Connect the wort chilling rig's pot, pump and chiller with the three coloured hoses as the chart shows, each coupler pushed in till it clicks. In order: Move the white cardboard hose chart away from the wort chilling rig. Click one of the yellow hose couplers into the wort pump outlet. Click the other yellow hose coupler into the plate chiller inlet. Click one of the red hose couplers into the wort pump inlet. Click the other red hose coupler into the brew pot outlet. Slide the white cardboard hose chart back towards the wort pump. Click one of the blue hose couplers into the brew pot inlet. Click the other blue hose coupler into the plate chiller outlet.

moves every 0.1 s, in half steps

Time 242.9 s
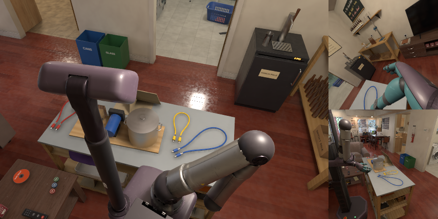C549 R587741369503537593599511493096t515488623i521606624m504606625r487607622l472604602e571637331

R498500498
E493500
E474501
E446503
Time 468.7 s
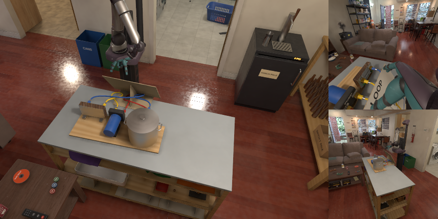C549 R428760564484577438402497522096t515488623i524606624m507606625r490540566l479539559e425659636

R599580563481502501500
R590588562483502500500e611546443
R583596561484502502500
R573606558484502502500
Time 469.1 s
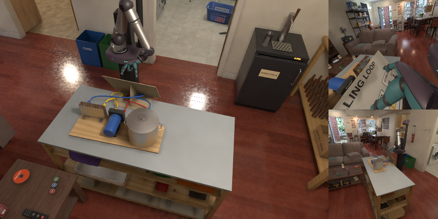C549 R445775574482570430403498523096t515488623i524606624m507606625r490540566l479539559e442666626

R563614553484502502500
R548622548485502501500
R535628542485502501500
R522626537487502500500
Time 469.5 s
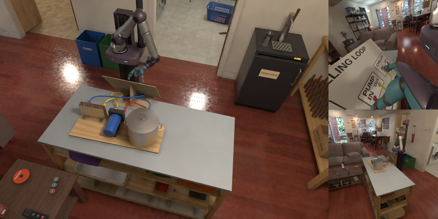C549 R454794581480562425403499525096t515488623i524606624m507606625r490540566l479539559e465682618

R514618531489502500500
R507596525492500501500
R503574520494500500500e556574502
R502544512
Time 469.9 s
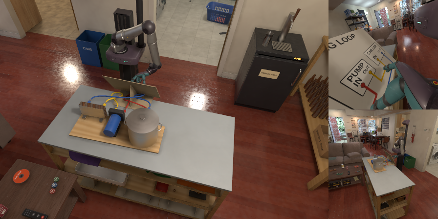C549 R456812586479557421403499526096t515488623i524606624m507606625r490540566l479539559e479699616

hold
hold
hold
hold
R497500499
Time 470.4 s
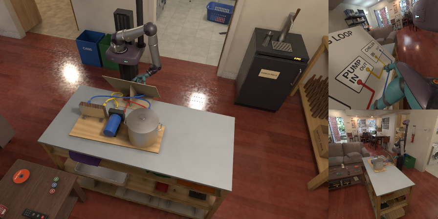C549 R457814586479557421403500526096t515488623i524606624m507606625r490540566l479539559e481702617

R496502495
R495504491
R494506489
R494506489
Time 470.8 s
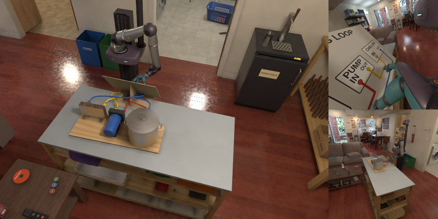C549 R456815585479557421403500526096t515488623i524606624m507606625r490540566l479539559e481702616

R494506489
R494506489
R494508489
R496506489
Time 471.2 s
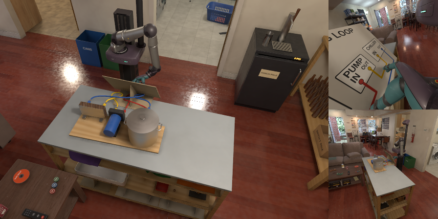C549 R455817583479557421403500526096t515488623i524606624m507606625r490540566l479539559e481703615

R496506489
R495506487
R495504487
R497502486502502499500
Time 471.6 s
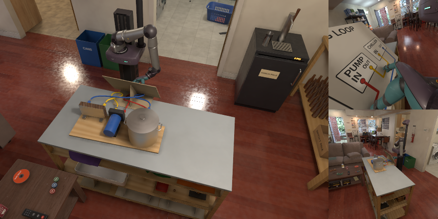C549 R455818580479557421403500526096t515488623i524606624m507606625r490540566l479539559e481704613

R497500486
R497500486
R499500485
R499500485500502500500m499500500
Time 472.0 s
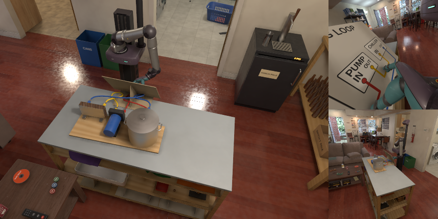C549 R455818578478558422404500527096t515488623i524606624m507607625r490540566l479539559e480704612

R499500485
R499500485
R498502484499502498500m500499500
R500502483
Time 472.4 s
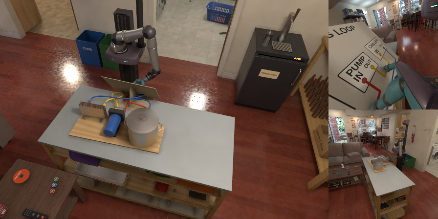C549 R455818576477558422404500528096t515488623i524606624m506608625r490540566l479539559e479705611

R500502483m500498500
R500500483500502500500
R498500484m499497501
R498500484
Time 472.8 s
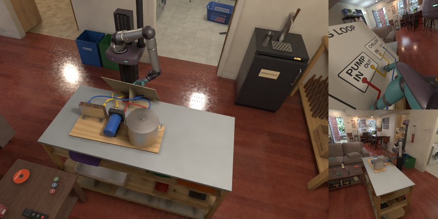C549 R455818573476558422404499529096t515488623i524606624m506608625r490540566l479539559e478705609

R498502484m500497501
R500502483499502498500m500496501
R500502483
R500502483
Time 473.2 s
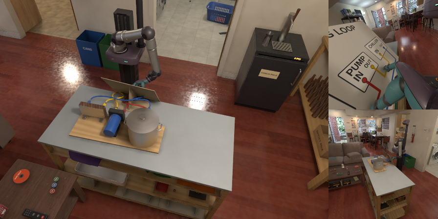C549 R455818571475558423405500531096t515488623i524606624m506608625r490540566l479539559e478705608

R500502483t501499499m500495501
R500502483499500498500
R499502481m500494502
R499502481499500498500t499500500
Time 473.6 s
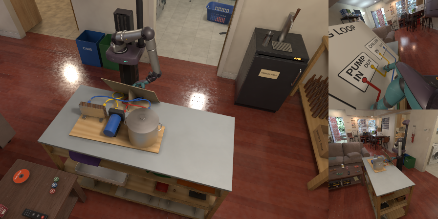C549 R455818568474558423405500532096t516487622i524606624m507608625r490540566l479539559e477705607

R499502481500500500500
R500502483m499493502
R500502483499500498500m499492502
R500502483499500498500
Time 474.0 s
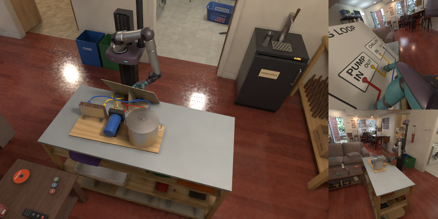C549 R455818566473558423406499533096t515487622i524606624m506608625r490540566l479539559e476706606

R500502487m500492501
Rm500491501
Rt501501500
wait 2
Rt500502500
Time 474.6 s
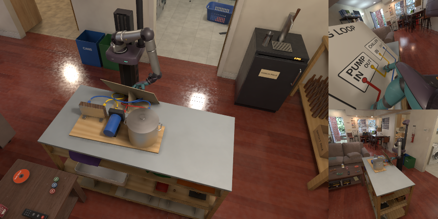C549 R455818565472558423406499533096t515489622i524606624m506606625r490540566l479539559e476706605

hold
Rt500503501
Rt500504501
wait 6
Rt501502501m501494502
hold
hold
Rt500501500
Rm500495501
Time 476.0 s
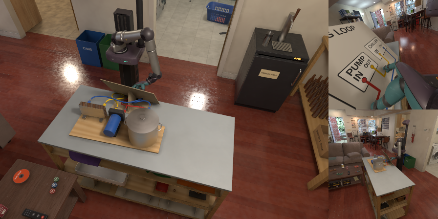C549 R455818565472558423406499533096t516492623i524606624m507605626r490540566l479539559e476706605

hold
Rm500495500
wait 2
Rm500496500
hold
Rm500497501
hold
Rm500498501
hold
Rm500498501
hold
Rm500499501
R499502503
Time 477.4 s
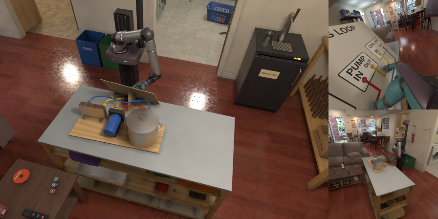C549 R455818565473558423406499533096t516492623i524606624m506605626r490540566l479539559e476706605

R500502506
R502502512t500499500
R504502516t499496500
R505500519m499500500
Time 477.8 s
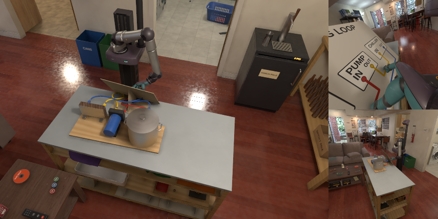C549 R456818567473558423405500533096t515489623i524606624m507605626r490540566l479539559e477706606

R504498522t500497500e510500515
R505498526t500499500
R507496529m500501499
R514484537
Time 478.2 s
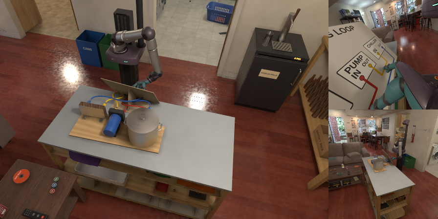C549 R457818571473558423405500532096t515488623i524606624m506605626r490540566l479539559e478706608

R519468544
R526450552
R530438557
R531434559
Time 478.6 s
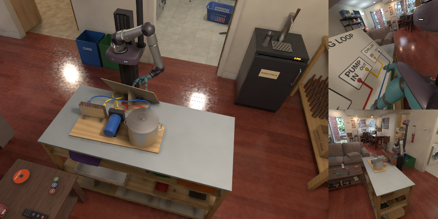C549 R462810579474558423405500532096t515488623i524606624m506606625r490540566l479539559e477700613

R530434557
R527442550
R522454541
R514470527
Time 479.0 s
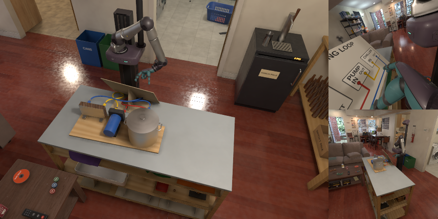C549 R467800587474558423405500532096t515488623i524606624m506606625r490540566l479539559e475693618

hold
R500494504
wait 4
R496500500
hold
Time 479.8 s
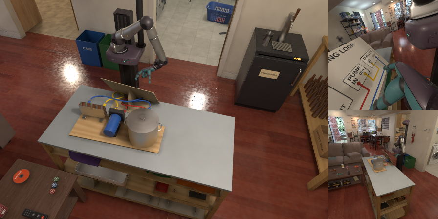C549 R467799588473558423405500532096t515488623i524606624m506606625r490540566l479539559e474691619

hold
hold
hold
hold
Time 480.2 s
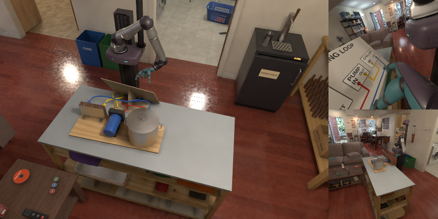C549 R467799588473558423405500532096t515488623i524606624m506606625r490540566l479539559e474691619

hold
hold
hold
hold
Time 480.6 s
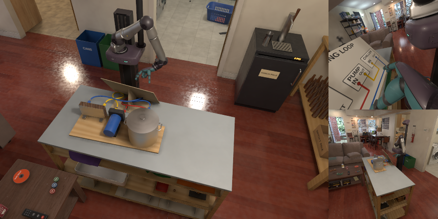C549 R467799588473558423405500532096t515488623i524606624m506606625r490540566l479539559e474691619

done
